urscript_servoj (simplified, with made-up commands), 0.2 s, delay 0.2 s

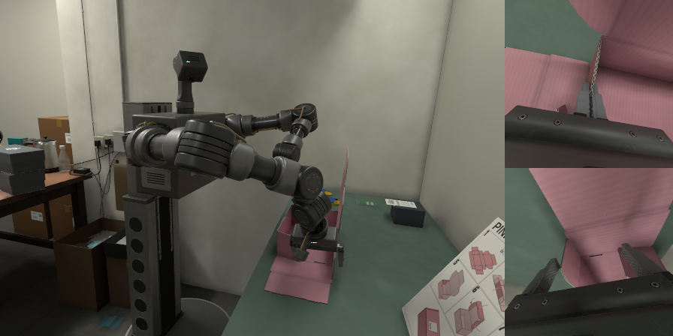R joints 102 36 -119 92 -41 19 61, 591 -191 59, 8 47 -88, -100 0 -9, 110. L joints 104 11 -122 121 -72 -39 23, 543 138 53, 62 3 -78, 5 -100 -1, 2. Torso joints 656. Base. Camera 663 -970 493, -33 92 -23, 94 34 3
right: servoj([1.7717, 0.6352, -2.0718, 1.6085, -0.7081, 0.3349, 1.0583])
right: rq_move(1)
left: servoj([1.8084, 0.1978, -2.1301, 2.1082, -1.2642, -0.6785, 0.3984])
left: rq_move(250)
set_torso([0.656])
set_base([0.000, 0.000, 0.0000])

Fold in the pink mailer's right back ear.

right: servoj([1.8564, 0.4728, -2.0888, 1.8019, -0.8870, 0.1252, 1.3012])
left: servoj([1.7917, 0.2006, -2.1427, 2.1007, -1.2562, -0.7085, 0.3904])
left: rq_move(254)
set_torso([0.655])
set_base([0.000, 0.000, 0.0005])
